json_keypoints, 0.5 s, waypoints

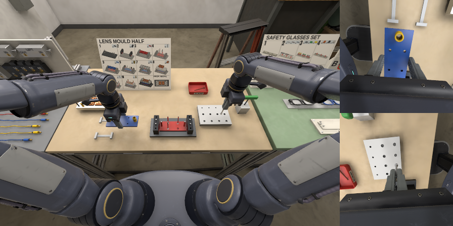R 431 -257 155, 0 0 -100, -100 0 0, 3. L 373 218 129, 0 0 -100, 100 0 0, 55. Base. Head 0 55. Camera 44 -1 656, 57 0 -82, 0 -100 0
{"right": {"points": [431.0, -257.3, 275.4, 442.9, -256.9, 155.4, 419.6, -257.0, 155.4]}, "left": {"points": [373.1, 217.9, 248.9, 410.9, 218.2, 128.9, 335.6, 218.0, 128.9]}, "base": [0.0, 0.0, 0.000], "head": [0.000, 0.961]}

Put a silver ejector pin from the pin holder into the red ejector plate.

{"right": {"points": [390.2, -67.9, 285.5, 400.2, -67.8, 165.5, 380.1, -67.9, 165.5]}, "left": {"points": [373.3, 218.2, 249.3, 403.4, 218.5, 129.3, 343.5, 218.4, 129.2]}}
